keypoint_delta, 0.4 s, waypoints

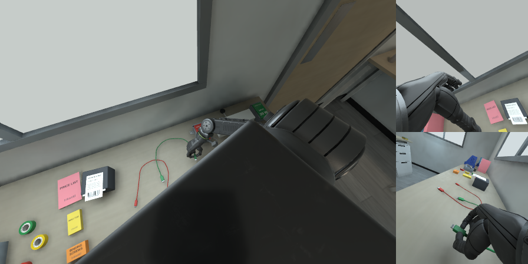R -15 744 249, 9 94 -34, -96 0 -27, 2, tips 16 28 91, 15 49 92, 5 38 53, -8 34 48, -18 34 44. L -515 219 43, 0 100 0, 64 0 -77, 81, tips 13 10 103, 18 -89 104, 3 -90 105, -11 -90 102, -24 -88 86. Base. Head -40 62. Camera 807, 0 88 47, 100 0 0

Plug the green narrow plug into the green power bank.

R581481512454498486462498506t504527478i507473475m500500500r500500500l500501499 L499501500500500500500500500 B500500500 E501500
